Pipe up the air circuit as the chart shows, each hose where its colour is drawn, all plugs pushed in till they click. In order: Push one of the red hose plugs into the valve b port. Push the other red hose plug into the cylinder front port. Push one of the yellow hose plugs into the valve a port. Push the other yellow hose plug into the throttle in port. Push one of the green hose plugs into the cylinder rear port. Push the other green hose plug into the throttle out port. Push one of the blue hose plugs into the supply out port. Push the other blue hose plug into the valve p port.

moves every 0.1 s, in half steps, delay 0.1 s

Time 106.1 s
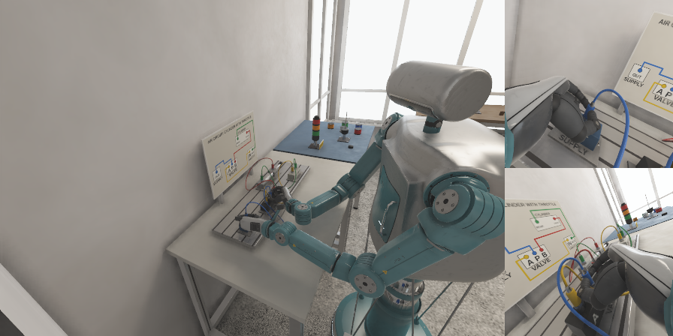C530 R505667474415529544541484590001t520535607i518558609m507545563e597657466 L478667439474539588596518521002t520466606i518443608m506455562e571656356

Rt497495501i499505499 Lt500502500i500498500
Rt497495501i499505499 Lt500503500i500498500
Rt498496500i499505500m499500502 Lt499506500i499493499m500500502
Ri499505501m499500502 Lt498507501i499493500m500501506
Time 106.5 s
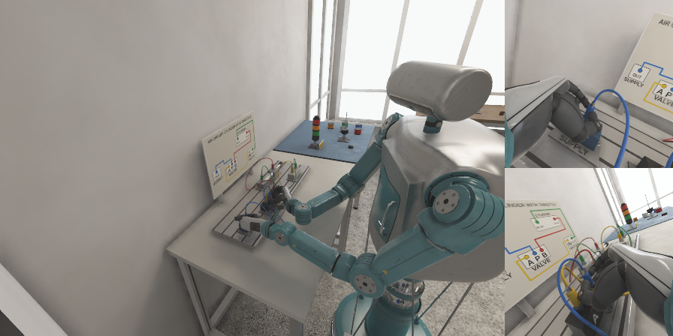C530 R505667474415529544541484590005t518532607i518560607m507544573e597657466 L478667439474539588596518521006t520468606i518440608m506455562e571656356

Rt499498499i499505501 Lt497505500m500501509
Ri499505502m500500501 Lt498501500m500501508
R500502504t500499500i499505502 Lm500500506
Ri499505502 Lt500498500
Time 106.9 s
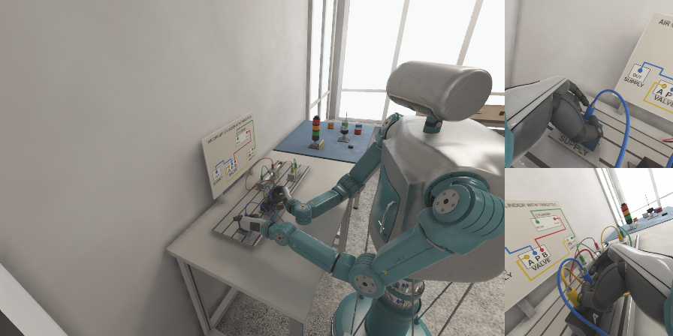C530 R505667474415529544541483590008t517530606i518562606m506544574e597657466 L478667439474539588596518521015t518475607i517434608m506457571e570656356

R502502504t501500500 Lt500499500m500500502
R504502502i499505502 L500500500
R506502503t500501500 L500500498
R508498501 L503496494
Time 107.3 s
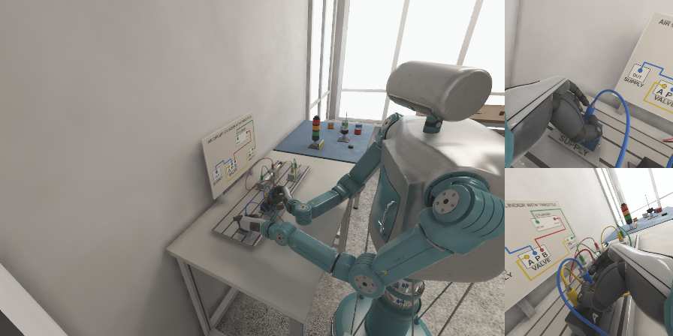C530 R506667474415529544541483590008t517530606i518563607m506544574e597657466 L478667439474539588596518521013t518473606i517433608m506457574e570656356

R512492497 L505490489
R521484492 L508480479
R528474487500500498500t500496501i499503500e513506512 L511468471
R529460491502498496500i500500499e512504519 L516448470e497502457
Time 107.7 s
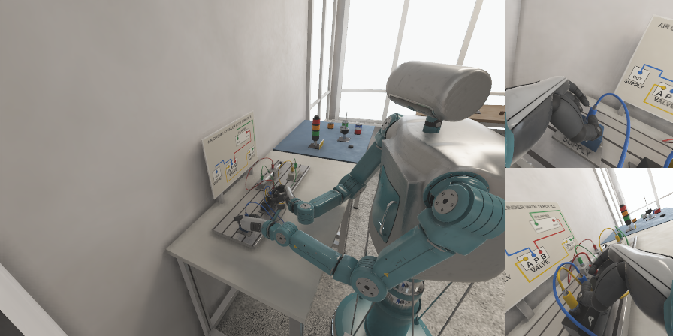C530 R508666473415529544541484590009t517531606i517567609m506544574e599658467 L479665436474539588596518521013t518473606i517433608m506457574e571657353

R526448501503496492500t500497500e509502523 L521430474e494500461
R525442513503494488500e510500531 L531420477500502500500e498500466
R530444522504494482500e512498538 L541422475e493498453
R539456529507492477500e525502541 L556442464e503500438
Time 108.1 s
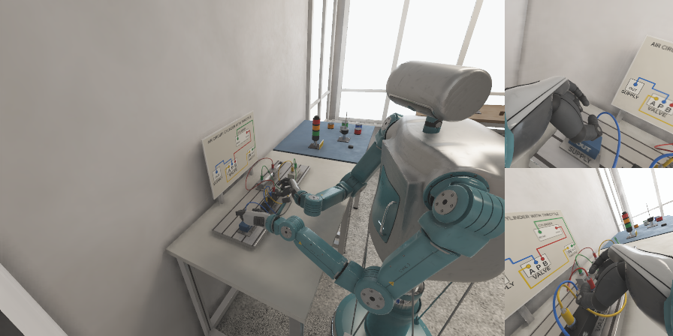C530 R514656473416533542537480591013t517527606i517567608m506544574e601659472 L484651430474539588596518521013t518473606i517433608m506457574e571658345

R546472536507488475500e548510534 L572464456e527508439
R552486540507486473500e566516524 L580484451e551516443
R553492542507488471500e569516516 L582494449e561516445
R548496540509488471500e561512511 L574500454e558512450
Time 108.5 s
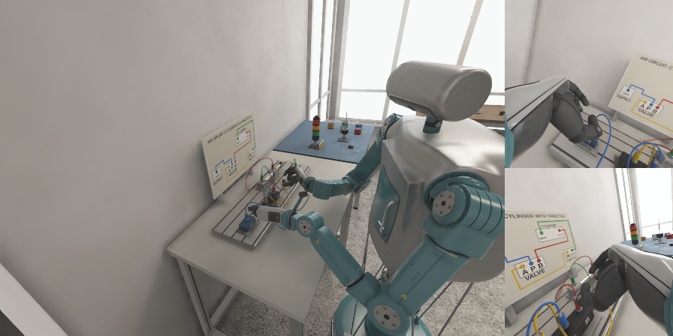C530 R524649480420547537525470592013t517527606i517567608m506544574e611661479 L498642421474539588596518521013t518473606i517433608m506457574e576659333

R539498533509488473500e549508508 L561502463e551506458
R526498521507492479500e532504502 L539502476e535502472
R515498512504494486500e516502498 L520502486e520500484
Re506502497 L507502495e507500493
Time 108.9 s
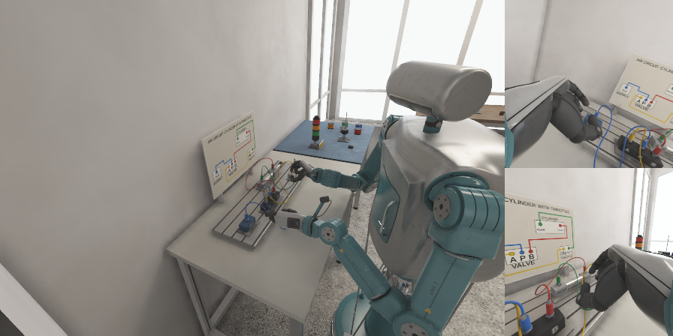C530 R533649487427560533510461592013t517527606i517567608m506544574e621662481 L511642413474539588596518520013t518473606i517433608m506457574e587661324

R502502500500500498500 L502502498
R500500500
hold
R500500500
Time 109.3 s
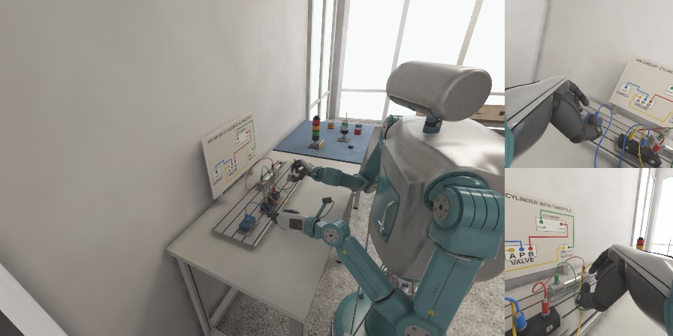C530 R534649487429562533508461592013t517527606i517567608m506544574e622663481 L512642412474539588596518520013t518473606i517433608m506457574e588661323

R506496497
R517488492e512506481
R530478485e520510466
R541470481
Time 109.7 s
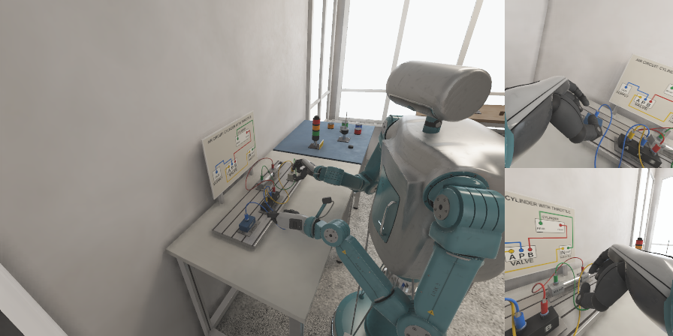C530 R536647486429562533508461592013t517527606i517567608m506544574e623663479 L512642413474539588596518520013t518473606i517433608m506457574e588661323

R545468479
R543468479
R532476484
R521484490
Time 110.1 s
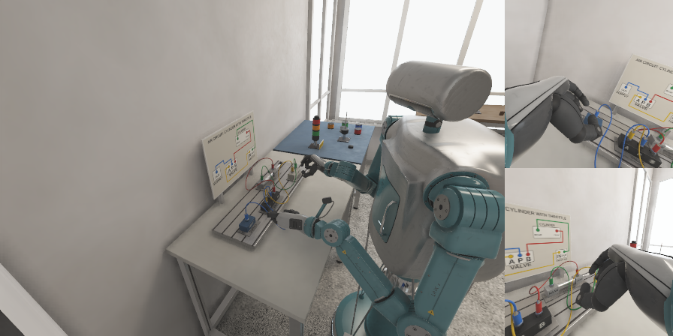C530 R545640482429562533508461592013t517527606i517567608m506544574e627665474 L512642413474539588596518520013t518473606i517433608m506457574e588661323

R511494495
hold
hold
hold
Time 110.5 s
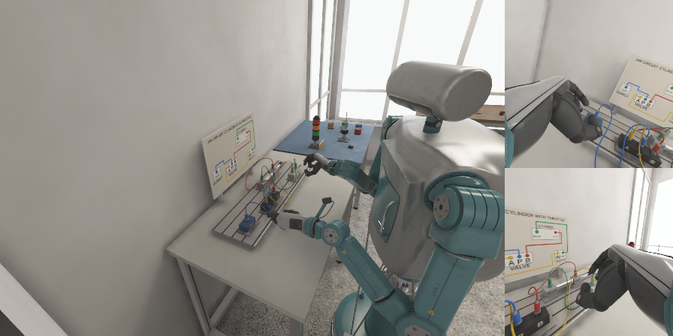C530 R547639481429562533508461592013t517527606i517567608m506544574e628665473 L512642413474539588596518520013t518473606i517433608m506457574e588661323

hold
hold
hold
hold
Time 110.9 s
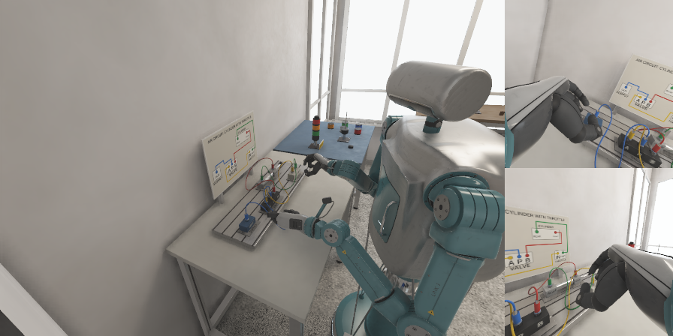C530 R547639481429562533508461592013t517527606i517567608m506544574e628665473 L512642413474539588596518520013t518473606i517433608m506457574e588661323

hold
hold
hold
hold
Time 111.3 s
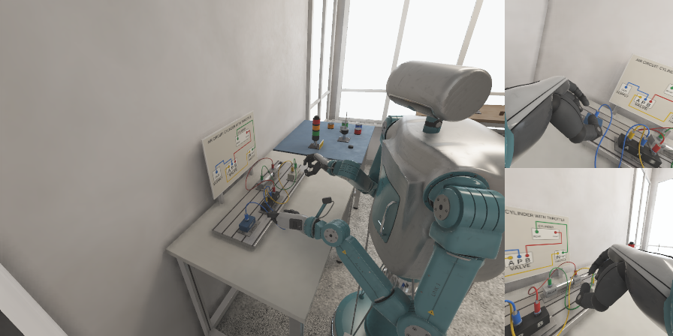C530 R547639481429562533508461592013t517527606i517567608m506544574e628665473 L512642413474539588596518520013t518473606i517433608m506457574e588661323

done
